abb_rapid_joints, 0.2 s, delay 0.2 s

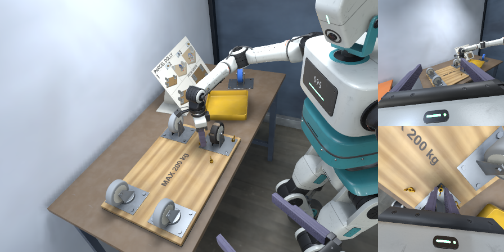R joints 70 40 -78 86 -105 87 42, 512 -229 52, 0 0 -100, 5 -100 0, 21. L joints 10 71 21 81 -34 83 -62, 461 406 427, 46 -89 -7, -89 -46 3, 128. Torso joints 329. Base. Camera 536 686 919, 2 -77 -64, -98 10 -15
T_ROB_R: MoveAbsJ [69.7,40.1,-78.5,86.0,-105.3,87.2,42.2], vmax, fine, tool0;
T_ROB_R: g_MoveTo 21.0;
T_ROB_L: MoveAbsJ [10.3,70.8,20.5,80.7,-34.4,82.6,-61.7], vmax, fine, tool0;
T_ROB_L: g_MoveTo 128.0;
Set_torso [329.2];
Set_base [0.0,0.0,0.0];

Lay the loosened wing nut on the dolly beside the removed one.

T_ROB_R: MoveAbsJ [70.0,40.1,-78.8,85.9,-105.1,86.9,36.0], vmax, fine, tool0;
T_ROB_R: g_MoveTo 0.0;
